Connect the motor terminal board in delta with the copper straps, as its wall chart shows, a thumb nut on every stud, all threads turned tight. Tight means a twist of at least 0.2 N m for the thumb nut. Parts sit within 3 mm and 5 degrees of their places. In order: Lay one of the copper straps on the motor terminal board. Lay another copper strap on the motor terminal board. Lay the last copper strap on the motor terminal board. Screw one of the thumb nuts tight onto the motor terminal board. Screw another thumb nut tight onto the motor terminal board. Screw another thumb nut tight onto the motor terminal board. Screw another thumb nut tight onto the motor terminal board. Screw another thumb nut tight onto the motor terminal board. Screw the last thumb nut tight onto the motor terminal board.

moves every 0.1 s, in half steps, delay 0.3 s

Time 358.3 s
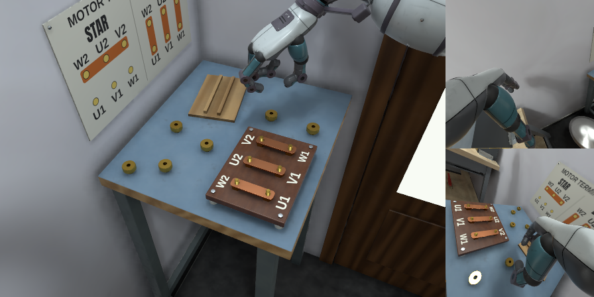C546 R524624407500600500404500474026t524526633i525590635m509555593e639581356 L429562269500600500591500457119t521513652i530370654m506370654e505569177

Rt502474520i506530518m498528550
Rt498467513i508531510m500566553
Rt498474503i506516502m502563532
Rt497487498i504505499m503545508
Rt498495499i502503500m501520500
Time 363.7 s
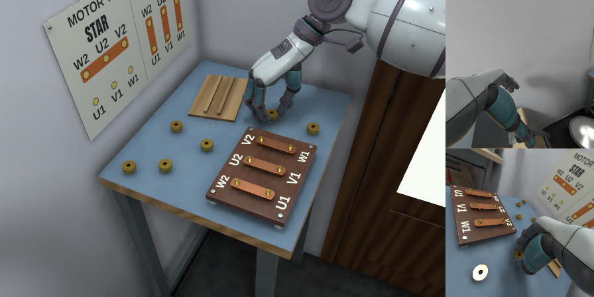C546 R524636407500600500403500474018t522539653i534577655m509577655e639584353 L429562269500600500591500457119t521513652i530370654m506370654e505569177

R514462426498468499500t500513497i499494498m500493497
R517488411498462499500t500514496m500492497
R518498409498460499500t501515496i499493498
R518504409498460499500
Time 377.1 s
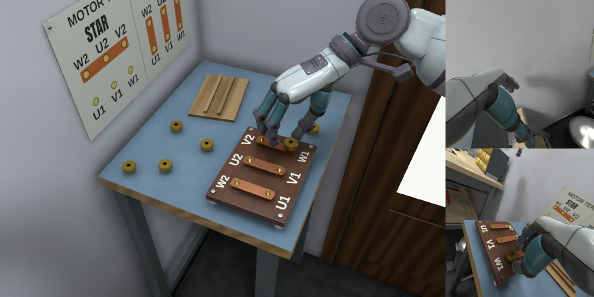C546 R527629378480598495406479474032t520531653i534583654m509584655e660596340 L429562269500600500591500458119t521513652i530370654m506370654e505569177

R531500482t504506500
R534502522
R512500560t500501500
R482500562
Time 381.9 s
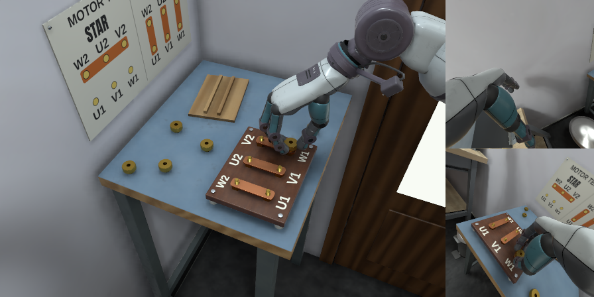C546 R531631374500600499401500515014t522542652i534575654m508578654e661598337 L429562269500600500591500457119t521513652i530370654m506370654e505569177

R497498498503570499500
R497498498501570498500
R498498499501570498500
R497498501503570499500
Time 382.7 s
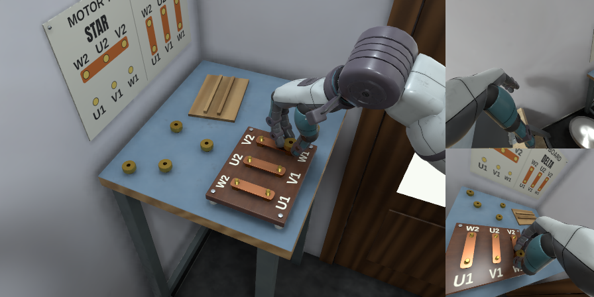C546 R530631374499600500457500590014t523542652i534576654m508578654e642614309 L429562269500600500591500458119t521513652i530370654m506370654e505569177

Rt500523492i498490496m500486494
Rt500519494i498492497m500488495
hold
hold
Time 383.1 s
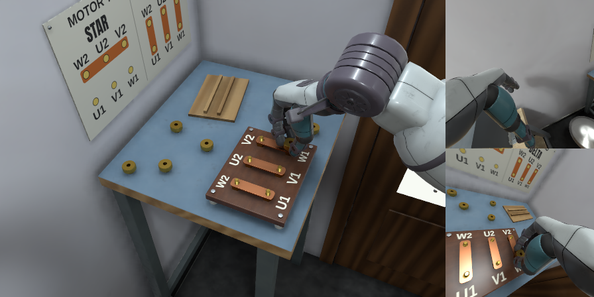C546 R530631374500600500464500593015t522541652i534576654m508578654e640615307 L429562269500600500591500457119t521513652i530370654m506370654e505569177

R500498500500494500500
R500498500500490500500t500515495i499494498m500491496
R502498501500488500500t500505499i500498500m500497499
R502498501500488500500t500499500i500501500m500501500
R500498500500488500500
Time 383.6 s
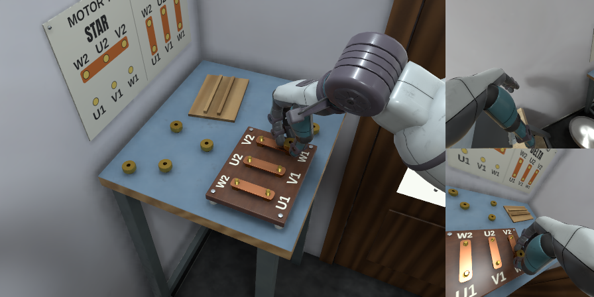C546 R530631374500600500461500592015t522541652i534576654m508578654e640615308 L429562269500600500591500457119t521513652i530370654m506370654e505569177

R500498500500480500500t499499500m500501500
R501500498500450500500i500501500m500501500
R503500499500418500500t499498500i500503500m500503500
R504500500500402500500t500497499m500503499
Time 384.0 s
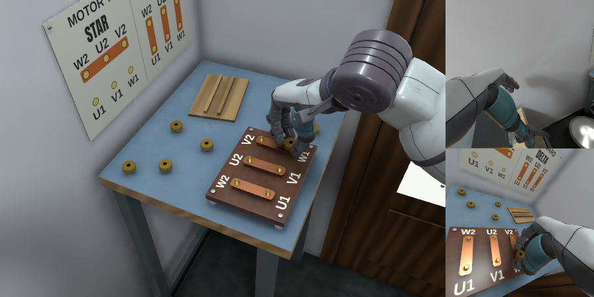C546 R530631374501600500451500587019t523539653i534578654m508580655e643614310 L429562269500600500591500457119t521513652i530370654m506370654e505569177

R505498503499398502500
R503500502496396502500t500497500i500501500m501500500
R502500504494396501500i500501500e525424602
R501500506496396500500t499498501i500502500
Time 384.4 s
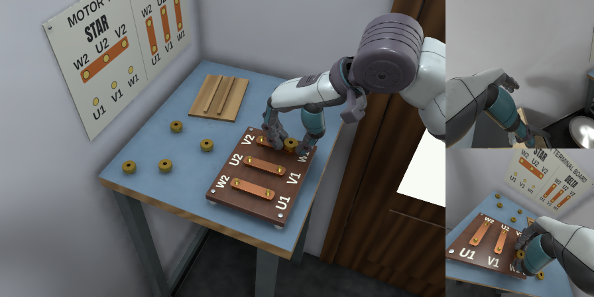C546 R530631374501600502410500543025t522536652i534580654m508583654e658605328 L429562269500600500591500457119t521513652i530370654m506370654e505569177

R500498504497396501500t499500501i500500501m501499500e466440571
R501500506497398501500t500504501i500496501m501496500
R501500503496404500500t500508500i500492500m500492500
R501498503496436500500t500505500m500490500
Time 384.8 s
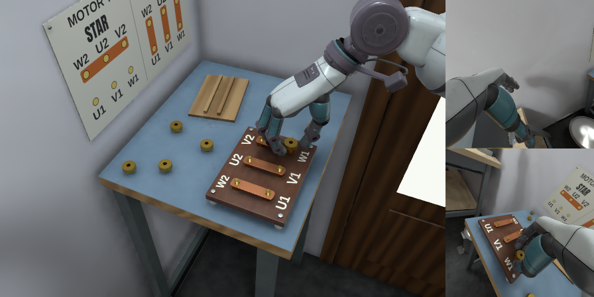C546 R531631375501600502404501471028t521534653i534582654m509583654e658590347 L429562269500600500591500458119t521513652i530370654m506370654e505569177

Rt500501500i500494500m500500499
Rt500508498i499497499m500497498
Rt501522493i498492497m499491496
Rt503533487i497486494m499484493
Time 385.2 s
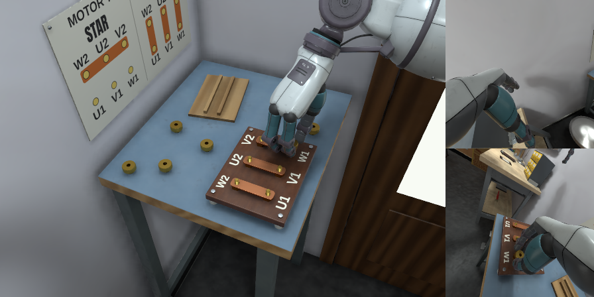C546 R530631375499600500427500432019t522537654i534575655m509579655e649584353 L429562269500600500591500457119t521513652i530370654m506370654e505569177

Rt504535486i497484494m499483492
Rm499482492
hold
R497498501500502500500t503532488i498485495m499483493
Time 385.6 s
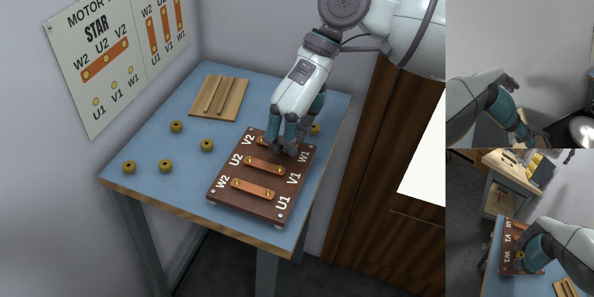C546 R531631375500600500427500432015t522540653i533574654m509578654e649584353 L429562269500600500590500457119t521513652i530370654m506370654e505569177

R497498501500512500500t504534486i498485494m499482492
R497498501500526500500
R497498501500534500500
R496498502500538500500
R496498502502548501500
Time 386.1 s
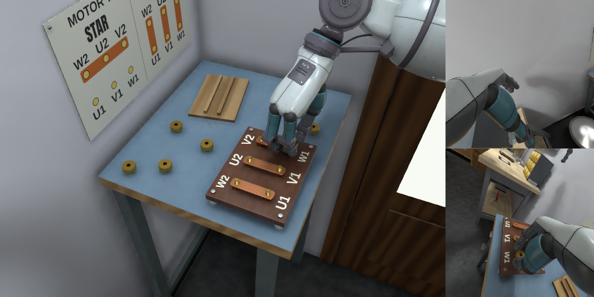C546 R531631375500600500421500438014t523540653i535573654m509578654e651585352 L429562269500600500590500457119t521513652i530370654m506370654e505569177

R497498501502562501500e539530468
R498498499501568503500
R496498500501570503500t500533486m499484493
R496498500501570503500
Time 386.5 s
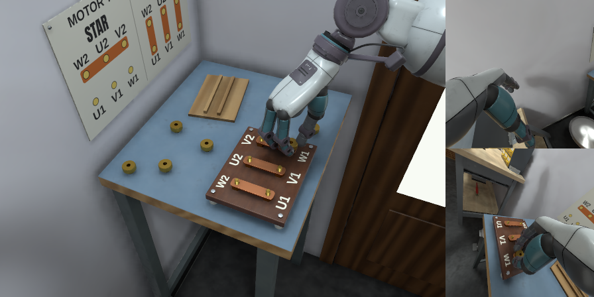C546 R531631375501600500406501467014t524541653i535573654m509577654e657589348 L429562269500600500591500457119t521513652i530370654m506370654e505569177

R496498500502570501500e504546441
R496498500502570501500
R496498500502570501500
R497498501502570501500t499533486
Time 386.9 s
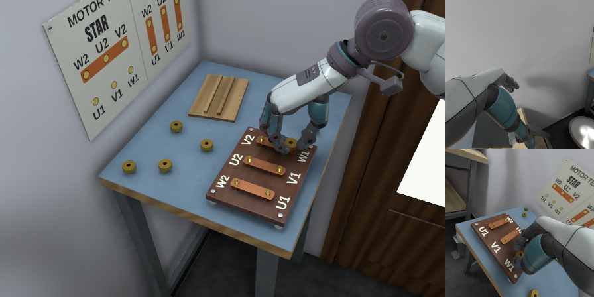C546 R530631375500600499401500515014t524541653i535573654m508576654e661597339 L429562269500600500591500457119t521513652i530370654m506370654e505569177

R497498501502570501500
R496498502503570499500
R496498502501570498500
R496498502501572498500
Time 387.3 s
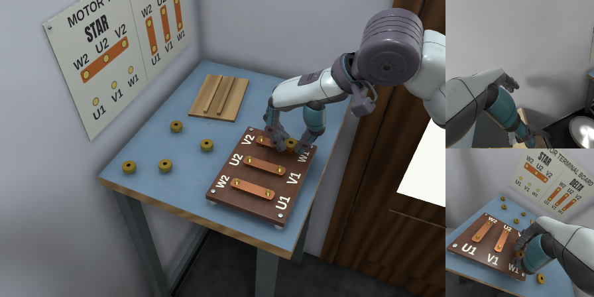C546 R530631374499600499420500560014t523540653i535573654m508577654e656607325 L429562269500600500591500458119t521513652i530370654m506370654e505569177

R498498503503568499500
R499498502503544499500
Ri497490497m500481492
hold
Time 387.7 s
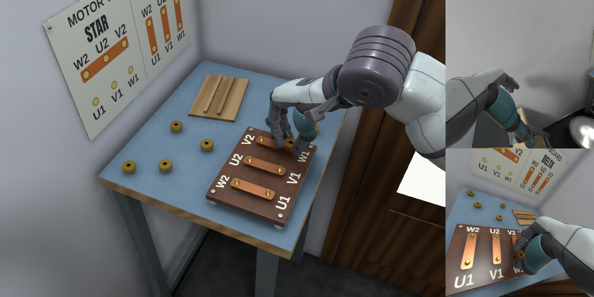C546 R529631374499600499457500590014t519540653i534570653m508579655e643613311 L429562269500600500591500458119t521513652i530370654m506370654e505569177

hold
hold
R504500505499496497500
R504500505499490497500t503525491i498494497m499484493
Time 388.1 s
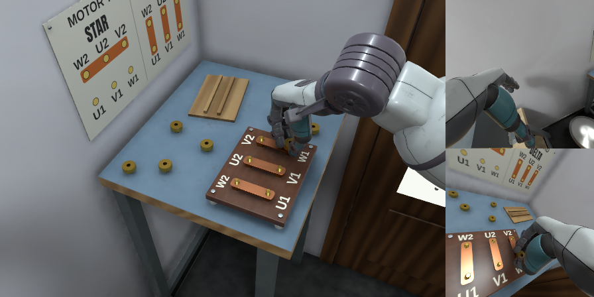C546 R529631374499600500463499593013t520541652i534569653m509579655e641614309 L429562269500600500591500458119t521513652i530370654m506370654e505569177

R504500505500488500500t501509498i499498499m500495498
R505500503500488500500t499500500i500501500m500501500
R505500503500488500500t499500500
R505500503500482500500t499500499m500501500
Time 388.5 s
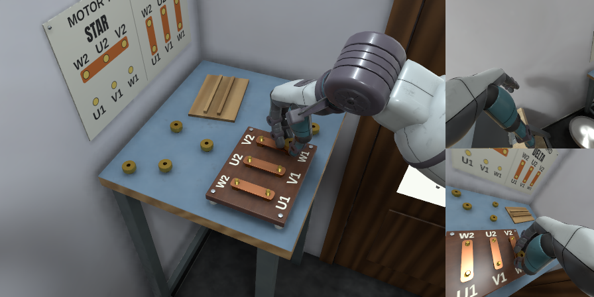C546 R529631374500600500458500591014t520540653i533570653m509579655e642613311 L429562269500600500591500457119t521513652i530370654m506370654e505569177

R505500503500452500500t499500499i500501500m500501500
R505500503499418497500t499498499i500503500m500503500
R507500504499400497500t499495500i500510500m500506500
R505500503497396501500t500495500i500511500m500503499
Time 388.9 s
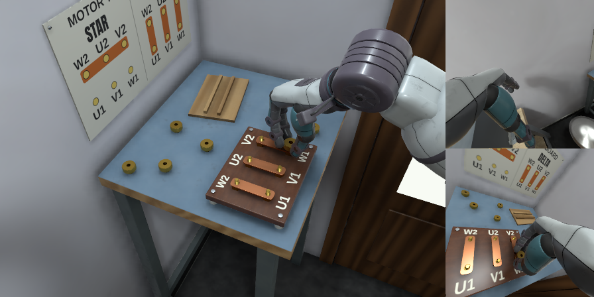C546 R529631374500600500443499582018t520537653i534571654m509581655e647612315 L429562269500600500590500457119t521513652i530370654m506370654e505569177

R503500502497396501500t501496500i500509500m500500499
R502500501497396501500t501499501i500503501m500497500e525424599
R501498503496396502500m500498500
R502500504494396501500t501502501i500501501e466442568
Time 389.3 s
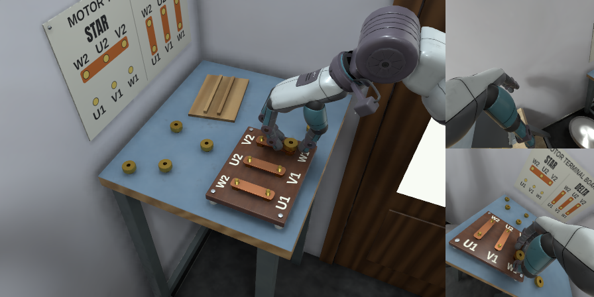C546 R530631375502600502403501526031t520532653i534583654m509585655e660599336 L429562269500600500590500457119t521513652i530370654m506370654e505569177

R501498506496396500500t501505500i500497500m500496500
R501500503496402500500t501508500i500494500m500493500
R501498503497436501500i500490500m500490500
R500500500497472501500t500505500i500494500m500494500
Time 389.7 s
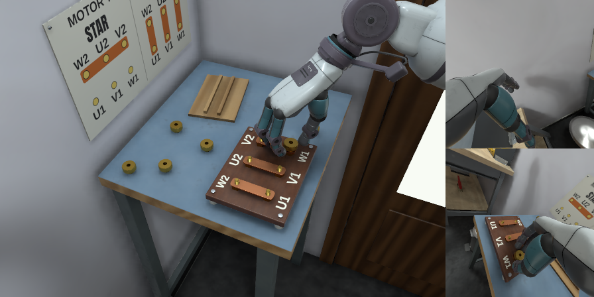C546 R530631375500600502411501455028t521534654i534584655m509582655e655586351 L429562269500600500591500457119t521513652i530370654m506370654e505569177

R501500498t500502499i499499499m500499499
Rt501515495i498494497m500495496
Rt502528490i498488496m499489494
Rt504535485i498483494m499484492
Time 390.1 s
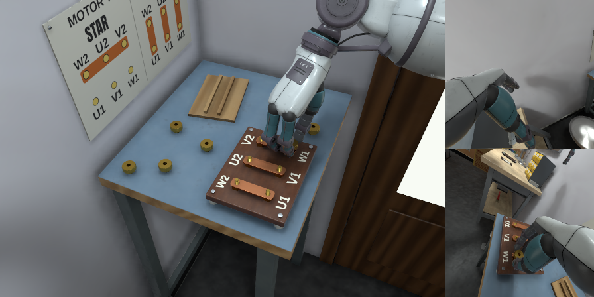C546 R530631375499600501427500432019t522537654i534577655m509576655e649583354 L429562269500600500591500457119t521513652i530370654m506370654e505569177

Rt503534486m499484493
R499498497500508500500t503533487
R499498497500520500500
R500498496500530500500
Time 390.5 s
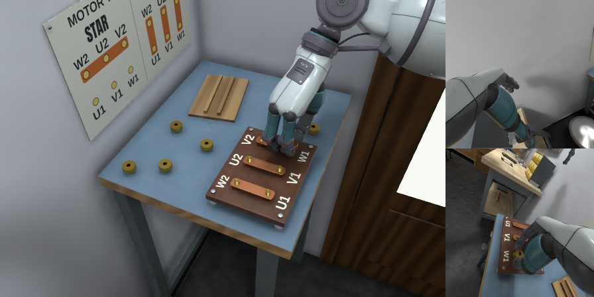C546 R530631376500600500427500432015t522541653i534577654m508576654e649583354 L429562269500600500590500457119t521513652i530370654m506370654e505569177

R500498496500534500500
R500498496500542500500
R500498496500556500500e541524474
R499498494501566503500t508533487
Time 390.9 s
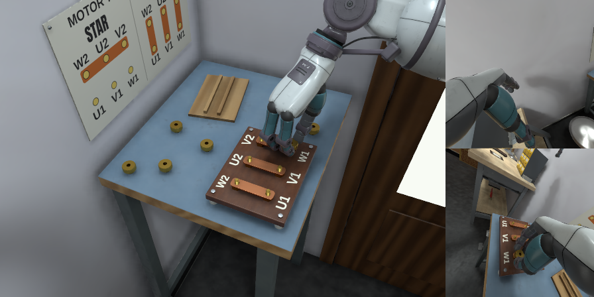C546 R530631375500600500416500446015t519540653i534575654m508576654e653585353 L429562269500600500591500457119t521513652i530370654m506370654e505569177

R499498494501570503500
R498498496501570503500t513533487m500483492
R498498496500570500500e512544448
R498496496502562501500
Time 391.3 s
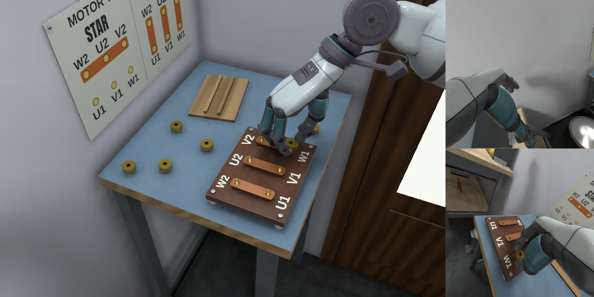C546 R531631375500600500401500485013t514541652i535574654m508576654e661590347 L429562269500600500590500457119t521513652i530370654m506370654e505569177

R498498496502546501500t516533487
R500500500500496500500
Rt519533487
hold
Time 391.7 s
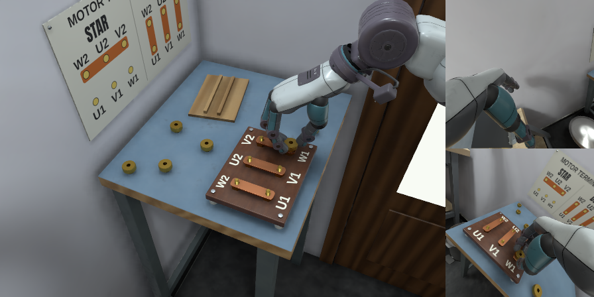C546 R530631375500600500403500525013t512542652i535573653m509577654e663597338 L429562269500600500591500457119t521513652i530370654m506370654e505569177

hold
Rt518533487m499482492
hold
R498498496500494500500t519533487i495486495
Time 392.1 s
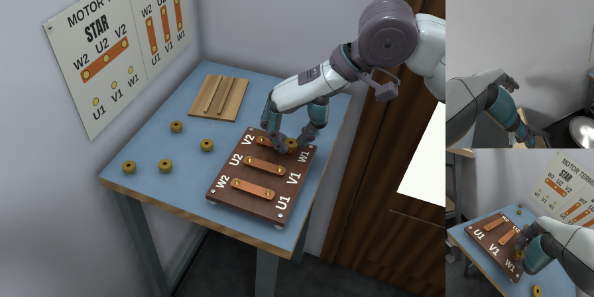C546 R531631375500600499401500516013t515542652i535574654m509577654e663595341 L429562269500600500591500457119t521513652i530370654m506370654e505569177

R496496495501484498500t516529490i496488496m499484493
R496496495501482498500t507512497i498495498m500493497
R496496495500484500500t499500500i501499500m501500500
R498496496499490502500i501500499m500501500
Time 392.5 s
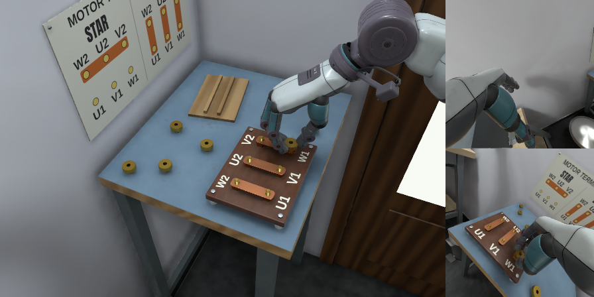C546 R531631375500600500401500510014t515541652i534575654m509577654e663594342 L429562269500600500590500457119t521513652i530370654m506370654e505569177

R498496496500494500500t500501499i501501500m500501500
R503480502t501501499m500501500
R508460510500500500500t501500499i500503500m500502499
R528454537500508500500t502495500i500506500m500505499e520486513
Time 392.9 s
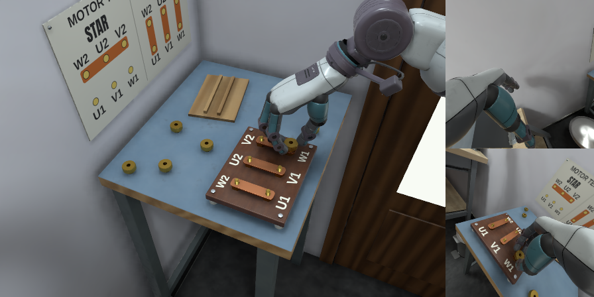C546 R530631375500600500400500502018t514538653i535575653m509578655e662592344 L429562269500600500591500457119t521513652i530370654m506370654e505569177

R552466564500514500500t504491501i499509501m500508500
R566492583500516500500t505493501m500505501
R564512586500516500500i499504501
R547534563500514500500t503499500i499501500
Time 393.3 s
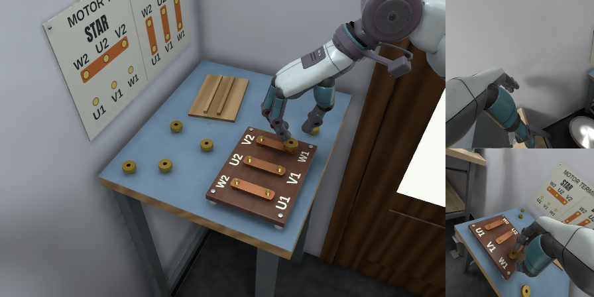C546 R536624381501600500400501507029t516534652i535582654m509584654e666589347 L429562269500600500591500457119t521513652i530370654m506370654e505569177

R527542536500510500500
R510532511
R501514503
hold
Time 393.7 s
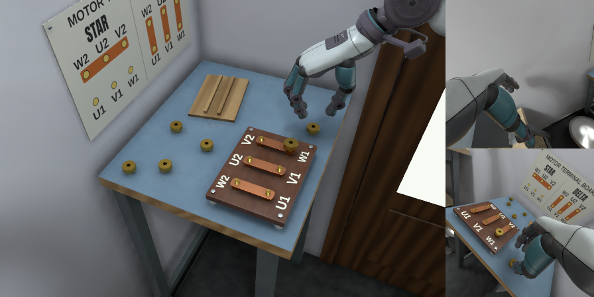C546 R546629394500600499401500516034t521531653i534585655m509586655e673588347 L429562269500600500590500457119t521513652i530370654m506370654e505569177

hold
hold
hold
hold
hold
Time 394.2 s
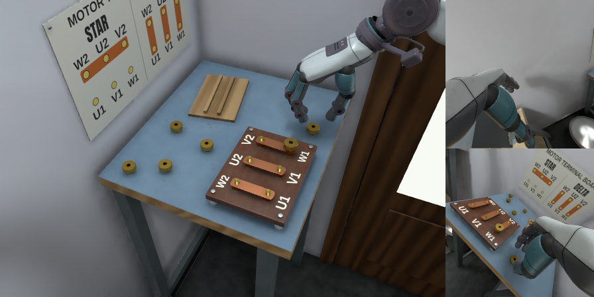C546 R546630395500600500401500516034t521531653i534585655m509586655e673588346 L429562269500600500591500457119t521513652i530370654m506370654e505569177

R501510503
R500524504
R500538504
R498540503
R499534502
R500522500
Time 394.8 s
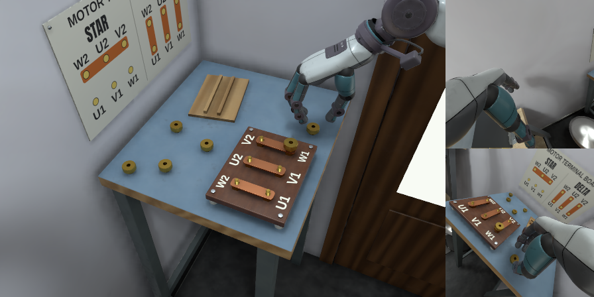C546 R546634395500600500401500517034t521531653i534585655m509586655e673589345 L429562269500600500591500457119t521513652i530370654m506370654e505569177

R500510500
R502504501
hold
Rt500501500i500499500m500497499
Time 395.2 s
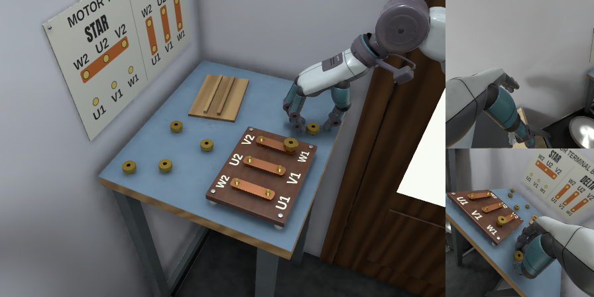C546 R546639396500600500401500516034t521531653i534585655m509586655e672590344 L429562269500600500591500457119t521513652i530370654m506370654e505569177

Rt500504500i500495500m500494499
Rt500508500i500492500m500491500
R500502500t500510500i500490500m500490500
Rt500508500i500495500m500496500
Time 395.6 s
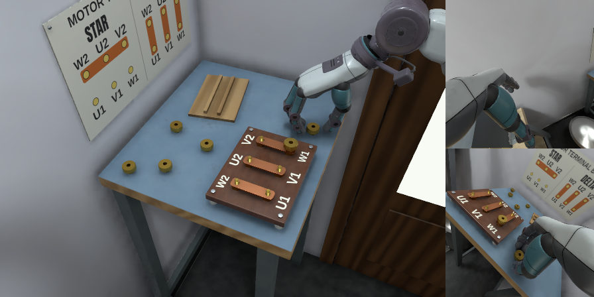C546 R546640396500600500401500516033t521531653i534585655m509584654e672590344 L429562269500600500591500457119t521513652i530370654m506370654e505569177

Rt500499500i500499500
Rt501504499i499498499m500497499
Rt501509497i499495498m500494498
Rt501513496i499494498m500493497
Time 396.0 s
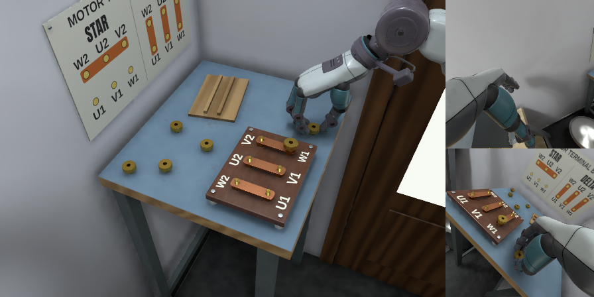C546 R546640396500600500401500516020t521537653i534577655m509577655e672590344 L429562269500600500591500457119t521513652i530370654m506370654e505569177

R500500500
Rt501513496i499493498m499493497
hold
Rt501513497
hold
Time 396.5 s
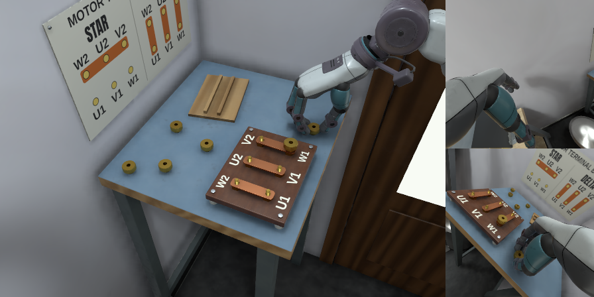C546 R546640396500600500401500516017t522538653i534576654m509576654e672590344 L429562269500600500591500457119t521513652i530370654m506370654e505569177

hold
R500478500
R498452499e500492507
R492422490500494500500
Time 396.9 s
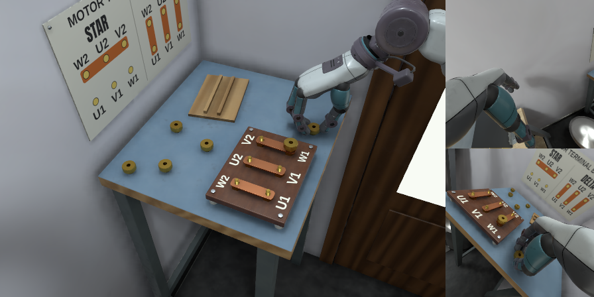C546 R546640396500600500401500516017t521538653i534576654m509576654e672590344 L429562269500600500591500457119t521513652i530370654m506370654e505569177

R484416473500482500500
R467434448500460500500
R451466424498440499500
R441488407498430499500
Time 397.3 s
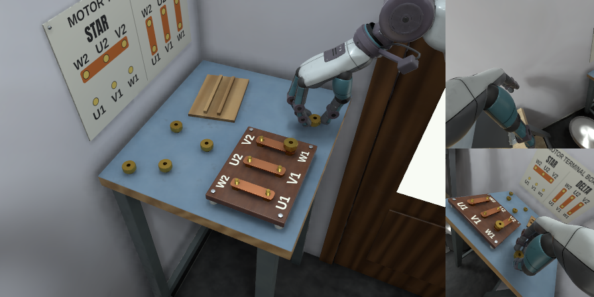C546 R545629394500600500401500514017t521538653i534576654m509576654e672587347 L429562269500600500591500457119t521513652i530370654m506370654e505569177

R437498405498428499500e424498515
R439504406498428499500e415502507
R443508411498432499500e411504502
R455512433498448499500
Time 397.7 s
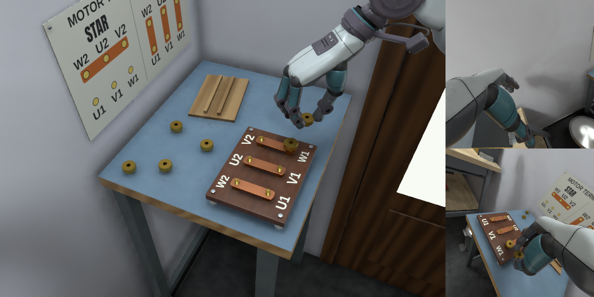C546 R535622379500600501404500473017t522538653i534576654m509576654e661584353 L429562269500600500591500458119t521513652i530370654m506370654e505569177

R472522454498464499500
R488518478498482499500
hold
hold
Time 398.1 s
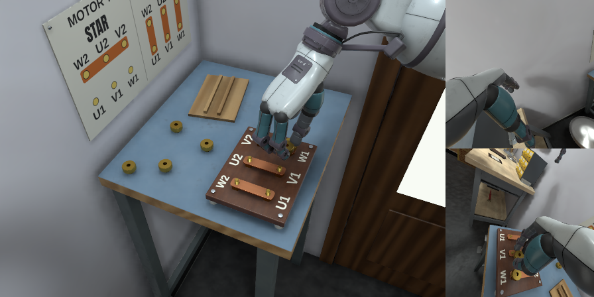C546 R525624364500600501423501437017t522538653i534576654m509576654e647585352 L429562269500600500591500458119t521513652i530370654m506370654e505569177

hold
hold
hold
hold
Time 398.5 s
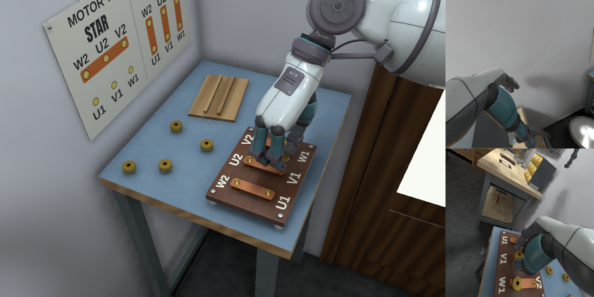C546 R524626362500600500426501433017t521538653i534576654m509576654e646585352 L429562269500600500591500457119t521513652i530370654m506370654e505569177

hold
R498508499499500502500
R496516500
R498520499
R499516502500502500500
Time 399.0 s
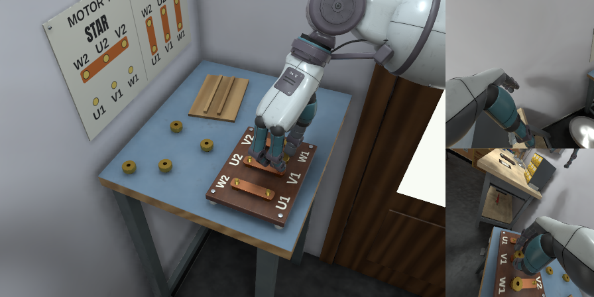C546 R524626362500600500426500433017t521538653i534576654m509576654e646585352 L429562269500600500591500457119t521513652i530370654m506370654e505569177

R500510500500518500500
R500504500500534500500
R500502500500528500500
Rt500514496m500495498
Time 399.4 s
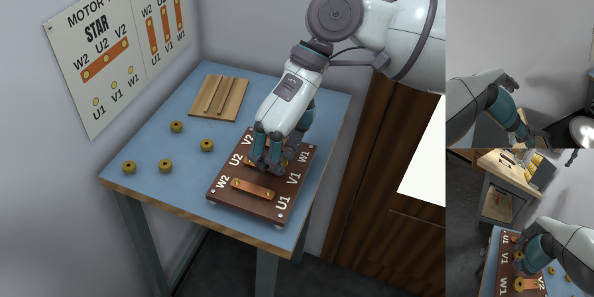C546 R524629362500600500425500434017t522538653i534576654m509575654e647587351 L429562269500600500591500457119t521513652i530370654m506370654e505569177

hold
hold
R498500499500502500500
hold
